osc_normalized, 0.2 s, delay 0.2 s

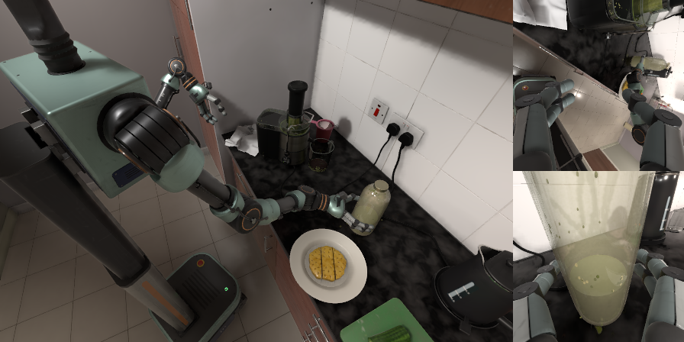R 569 -560 989, 49 -85 -19, -87 -50 0, 106, tips 0 -63 145, 12 61 147, -12 60 147. L 469 93 1188, 15 -65 -75, 13 -73 67, 70, tips 0 44 145, 12 -43 147, -12 -43 147. Camera -54 -614 1770, 49 47 -73, 66 -75 -4

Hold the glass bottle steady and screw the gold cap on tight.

[-0.080, 0.142, 0.031, 0.003, -0.012, 0.000, -0.69, 0.000, 0.000, 0.000, 0.000, 0.000, 0.000, 0.000, 0.000, 0.000, 0.000, 0.000, 0.000, 0.000, 0.000, 0.000, -0.12, 0.000, 0.000, 0.000, 0.000, 0.000, 0.000, 0.000, 0.000, 0.000]
